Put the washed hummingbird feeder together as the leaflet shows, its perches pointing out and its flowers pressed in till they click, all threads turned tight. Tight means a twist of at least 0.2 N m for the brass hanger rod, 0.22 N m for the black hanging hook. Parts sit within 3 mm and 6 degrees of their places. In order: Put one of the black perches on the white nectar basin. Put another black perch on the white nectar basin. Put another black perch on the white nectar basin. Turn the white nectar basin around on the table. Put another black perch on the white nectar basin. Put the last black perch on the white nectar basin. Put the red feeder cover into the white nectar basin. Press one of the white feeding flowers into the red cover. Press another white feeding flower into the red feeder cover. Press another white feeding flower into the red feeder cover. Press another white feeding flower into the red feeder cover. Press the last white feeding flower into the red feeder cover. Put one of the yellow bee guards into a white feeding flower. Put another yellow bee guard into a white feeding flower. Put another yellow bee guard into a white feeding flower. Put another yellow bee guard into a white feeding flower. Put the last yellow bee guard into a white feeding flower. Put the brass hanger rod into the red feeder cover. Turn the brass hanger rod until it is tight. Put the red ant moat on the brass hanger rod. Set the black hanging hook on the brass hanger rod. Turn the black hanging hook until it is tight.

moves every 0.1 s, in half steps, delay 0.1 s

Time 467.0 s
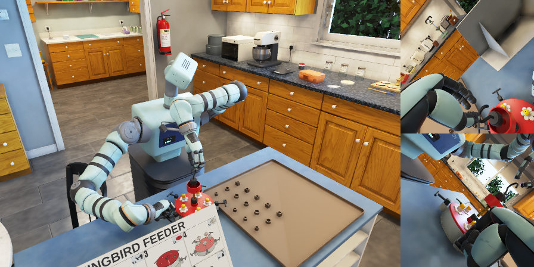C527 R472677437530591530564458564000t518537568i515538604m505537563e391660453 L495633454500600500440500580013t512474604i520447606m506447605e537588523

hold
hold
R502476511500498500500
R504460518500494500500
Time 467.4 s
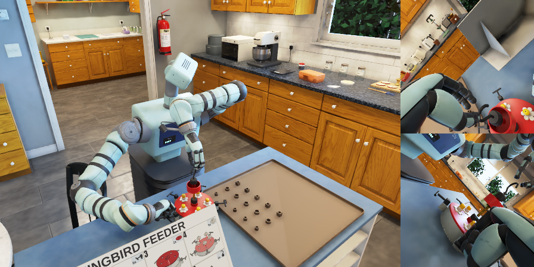C527 R472675438530591530564458565000t518537568i515538604m505537563e391660453 L495633454500600500440500580013t512474604i520447606m506447605e537588523

R510476523500492500500
R514504525500492500500
R510520517500494500500
R504522508
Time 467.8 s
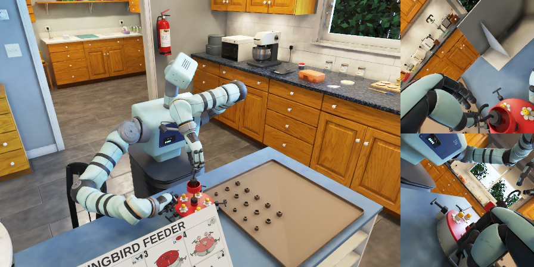C527 R474675442528591532560458568000t518537568i515538604m505537563e393660453 L495633454500600500440500580013t512474604i520447606m506447605e537588523

R503512500
R504502498
hold
hold
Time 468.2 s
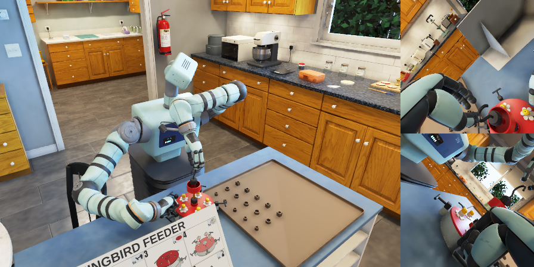C527 R474677442528591532560458568000t518537568i515538604m505537563e394661453 L495633454500600500440500580013t512474604i520447606m506447605e537588523

hold
L502504504500496500500
R502496504 L504512505503492500500
R504496505 L502516507
L501518506500500500500
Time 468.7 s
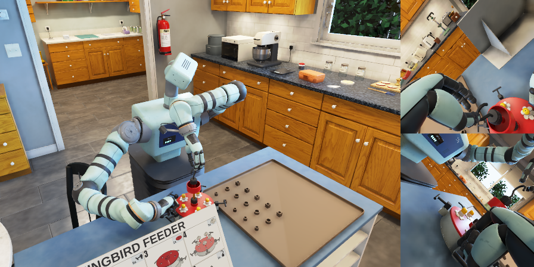C527 R475677442528591532560458568000t518537568i515538604m505537563e394661452 L495635454500600501437499578013t512474604i520447606m506447605e537589523

R504498505 L502518504497506500500
L500514503500512500500
R502496504 L502508501500522500500
L502502501500532500500
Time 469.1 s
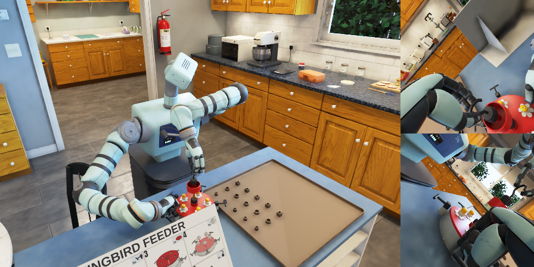C527 R475677442528591532560458568000t518537568i515538604m505537563e394661452 L495639454500600501443500582013t512474604i520447606m506447605e540592522

L502498504500536500500
L503498502500536500500e540542497
L502498501499536502500
L502498501499536502500
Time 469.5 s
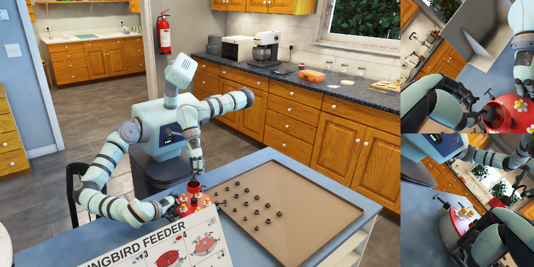C527 R475677442528591532560458568000t518537568i515538604m505537563e394661452 L495640454501600501467500595014t513474604i520447606m506447605e548599522

L503496502500532500500
L503498502500526500500
L502496501500516500500i500501499
Lt498498500
